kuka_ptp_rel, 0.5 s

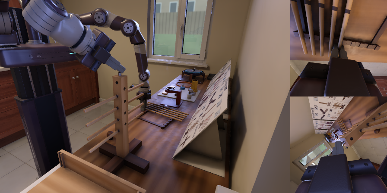R joints 7 51 10 72 -116 -64 160, 595 -76 370, 16 79 -59, -37 -51 -78, 0. L joints 23 78 17 74 0 11 -26, 424 341 16, -1 0 -100, -7 -100 0, 9. Torso joints 890. Base. Camera 921 -453 469, -49 79 -37, 85 53 2

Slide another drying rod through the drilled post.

R: PTP_REL {A1 0.03, A2 -0.32, A3 0.62, A4 -0.42, A5 -0.05, A6 -0.08, A7 0.10}
R: GRIP(0.3)
L: PTP_REL {A1 -0.60, A2 -3.87, A3 -4.52, A4 9.18, A5 -1.41, A6 -1.31, A7 0.51}
L: GRIP(0.0)
